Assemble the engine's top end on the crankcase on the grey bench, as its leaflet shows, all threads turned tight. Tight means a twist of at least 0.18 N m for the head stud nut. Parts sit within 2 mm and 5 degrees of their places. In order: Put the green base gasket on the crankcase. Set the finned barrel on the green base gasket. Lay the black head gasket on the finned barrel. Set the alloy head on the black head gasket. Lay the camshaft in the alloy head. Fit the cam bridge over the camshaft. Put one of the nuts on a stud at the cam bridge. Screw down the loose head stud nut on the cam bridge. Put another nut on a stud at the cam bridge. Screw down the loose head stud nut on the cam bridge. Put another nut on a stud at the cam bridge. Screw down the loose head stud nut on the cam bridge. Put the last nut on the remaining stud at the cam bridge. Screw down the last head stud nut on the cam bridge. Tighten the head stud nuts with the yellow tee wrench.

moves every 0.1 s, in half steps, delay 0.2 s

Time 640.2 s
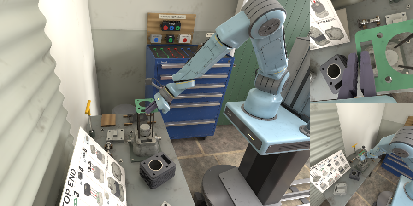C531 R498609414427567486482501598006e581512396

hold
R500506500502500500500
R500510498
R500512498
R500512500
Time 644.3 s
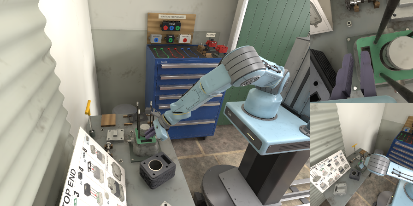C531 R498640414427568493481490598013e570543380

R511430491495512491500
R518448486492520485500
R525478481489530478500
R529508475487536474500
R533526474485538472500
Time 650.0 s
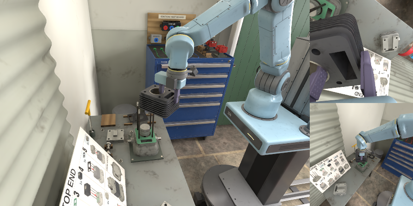C531 R522581395502600499575498434050e591496412

R422494561505548505500e450538494
R437508551505548505500e455538488
R453528539506546503500
R475544523506538503500
R493552509506528503500
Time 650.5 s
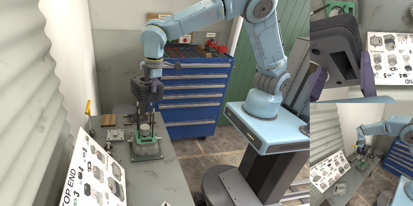C531 R503582408501600498541498409050e579504412

R502546500506516503500
R502536500508506503500
R502514500508502501500
hold
hold
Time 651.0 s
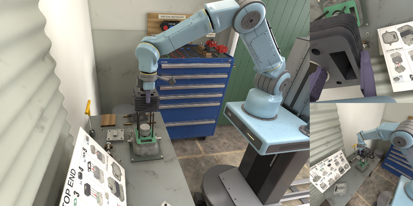C531 R499596411500600497519498402050e573511410

R501490504508500503500
R502492502510500503500
hold
hold
R500496504510498501500
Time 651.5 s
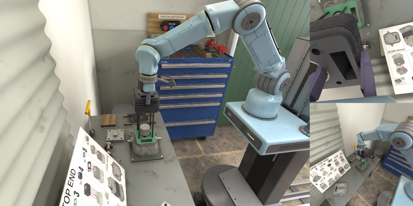C531 R500597411499600499518499402050e573511409

R501502504
R502506502508500501500
R502504502
R500498502508500501500
hold
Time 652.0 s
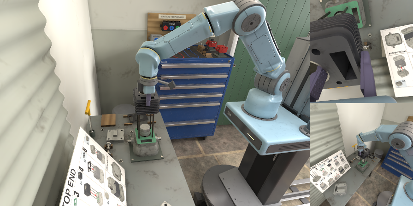C531 R500599411500600501518501402050e573512408

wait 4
R502490502
hold
hold
R502512502
R502532502
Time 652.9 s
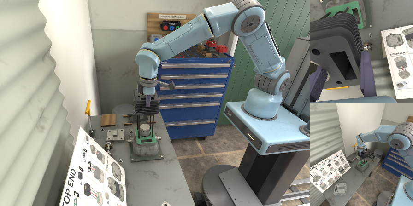C531 R500600411500600502518502402050e573513408

R500546502
R502546502
R502546502
R502546502e480530485
R502546502e481530488
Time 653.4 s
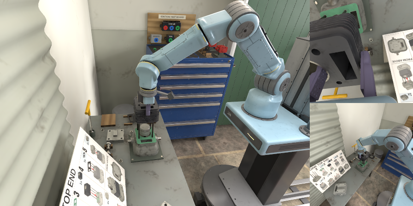C531 R500612411500600502519502402050e569517407

R502542502e482530486
R502532502e488524484
R502526502e490522485
R502530502e490524485
R502536502e486530484
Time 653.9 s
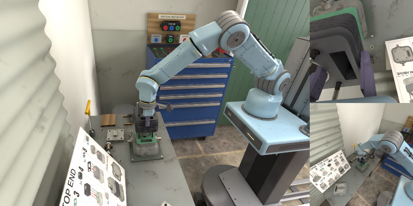C531 R500627411500600502519502402050e563525406

R502538502e488530482
R502528502e490526487
R502518502e494520487
R502512502e494518485
R502508502e496514485
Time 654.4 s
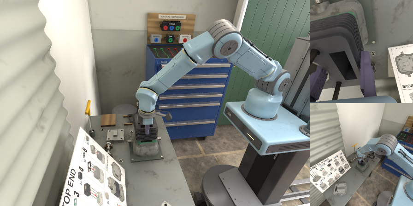C531 R500638411500600502519502402050e559532406

R501512504e493516491
R501514504e493516493
Re495516495
Re495516495
Re495516495
Re495516495
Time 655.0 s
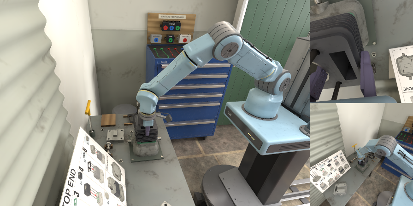C531 R500638411499600503519503402050e559532405

Re495516495
R500512504e493514495
R500504504e495510495
R500496504e499504494
R500494502e497506494
Re497506494
Re501502490
R502488500e504500486
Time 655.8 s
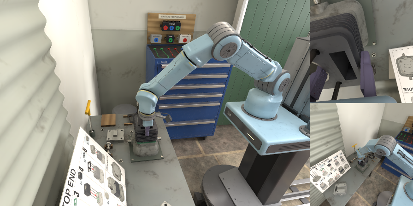C531 R499639411500600502519502402050e559533405

R504490500e504500486
Re504502486
R504490502e504502486
R502490504e501504488
R501490504e501504488
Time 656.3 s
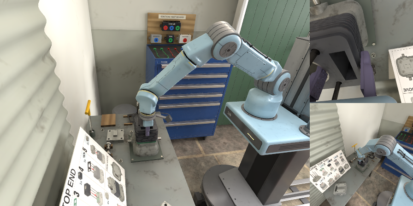C531 R500639411500600502519502402050e559532405

Re504502486
R500490504e501504488
Re501506488
Re503506488
R500492502e502506484
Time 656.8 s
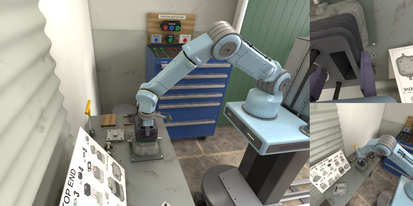C531 R500638411500600502519501402050e559532406

Re504504484
Re504506486
R500490502e504502486
Re504504486
Re504504486
Re504504486
Re504504486
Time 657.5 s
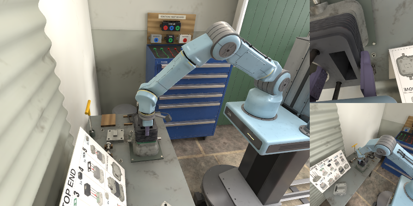C531 R499639411500600502518502402050e559532406

Re504504486
R500492502e504504484
R502500502e500510484
R504508502e497512488
Re499510488
Re501506488
Re504506486
Re504506486
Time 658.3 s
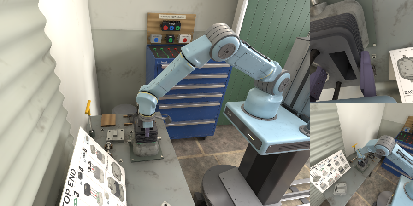C531 R500641411500600502519502402050e558533406

Re504506486
Re504506486
R502502502500500500510e504506486
R502502502500500500508
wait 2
R502502500
R502502498
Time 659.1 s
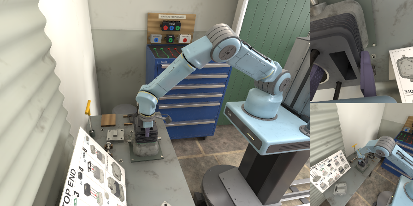C531 R500641411499600501519501402058e558534404

R502496496
R502474496
R500448498
R500428500
R500414500
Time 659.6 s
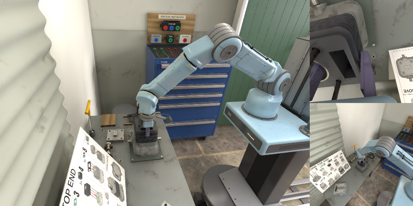C531 R500637411500600502519502402058e561530404

R500410498501496494500
R500414500503490488500
R499418510507478479500
R497428526510470471460
R483456556512466467460
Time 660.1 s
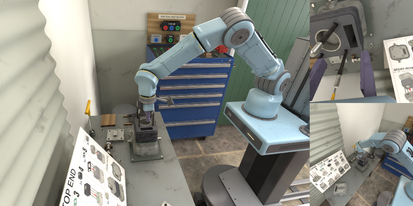C531 R500616411503600503522502402058e566521406

R473482585516462466460
R465498603518460468469
R463500608518460470500
R463500606517460474500e453564535
R463498608519460478500e462560532
